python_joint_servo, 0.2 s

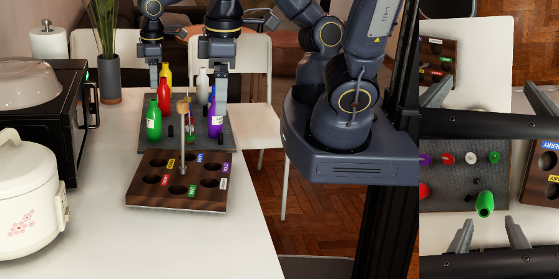R joints -15 45 -8 79 -16 60 9, 549 -139 945, -1 1 -100, -16 99 1, 48. L joints 0 -2 -16 99 -20 78 -12, 349 383 1110, 0 0 -100, 0 100 0, 110. Torso joints 529. Base. Camera 349 1308 1474, 2 -90 -44, -100 -3 2
right.servo_j([-0.264, 0.788, -0.140, 1.386, -0.277, 1.050, 0.152])
right.gripper.move(0.048)
left.servo_j([-0.008, -0.034, -0.279, 1.723, -0.354, 1.366, -0.214])
left.gripper.move(0.110)
torso.move(0.529)
base.move(0.000, 0.000, 0.000)

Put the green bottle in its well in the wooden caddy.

right.servo_j([-0.228, 0.819, -0.139, 1.388, -0.285, 1.009, 0.109])
